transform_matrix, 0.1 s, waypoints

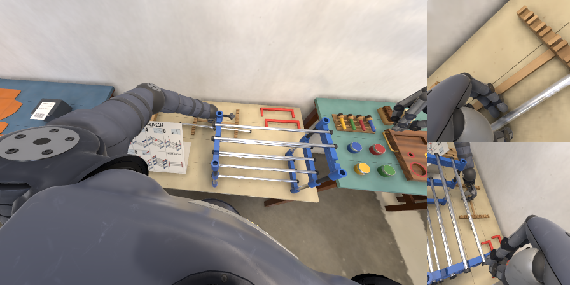R 468 -280 522, 0 1 -100, 43 90 1, 0, tips 13 41 124, 24 47 125, 6 51 124, -10 41 61, -21 40 55. L 574 236 28, -21 -6 -98, -93 -29 22, 22, tips 15 -29 124, 24 -65 125, 6 -65 126, -10 -40 66, -21 -39 60. Base. Head 25 63. Camera 107 27 821, 41 19 -89, 42 -91 0
right matrix: -0.903 0.430 0.004 0.468 0.430 0.903 0.005 -0.280 -0.002 0.007 -1.000 0.522; gripper: 0.000; thumb: 0.013 0.041 0.124; index: 0.024 0.047 0.125; middle: 0.006 0.051 0.124; ring: -0.010 0.041 0.061; little: -0.021 0.040 0.055
left matrix: 0.298 -0.932 -0.209 0.574 -0.955 -0.291 -0.062 0.236 -0.003 0.218 -0.976 0.028; gripper: 0.022; thumb: 0.015 -0.029 0.124; index: 0.024 -0.065 0.125; middle: 0.006 -0.065 0.126; ring: -0.010 -0.040 0.066; little: -0.021 -0.039 0.060
base: 0.000 0.000 0.000
head: 0.437 1.100

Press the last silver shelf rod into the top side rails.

right matrix: -0.903 0.430 0.004 0.467 0.430 0.903 0.006 -0.280 -0.002 0.007 -1.000 0.523; thumb: 0.014 0.044 0.123; index: 0.025 0.049 0.125; middle: 0.006 0.050 0.124
left matrix: 0.290 -0.932 -0.216 0.575 -0.957 -0.283 -0.063 0.236 -0.002 0.225 -0.974 0.028; gripper: 0.011; thumb: 0.015 -0.034 0.124; index: 0.024 -0.060 0.125; middle: 0.006 -0.059 0.126
head: 0.431 1.100
